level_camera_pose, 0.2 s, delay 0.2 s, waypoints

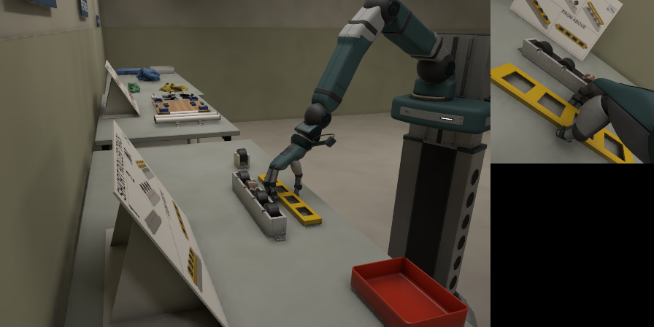R 114 443 1033, 5 98 -17, -95 0 -31, 48, tips 14 14 125, 21 77 126, 4 77 126. Camera 1321, 0 33 95, 100 -1 0
R529611508505598483405500469048t500500500i500500500m500500500

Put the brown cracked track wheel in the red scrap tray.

R529611508505598482405500470057t501496500i500507500m500506500
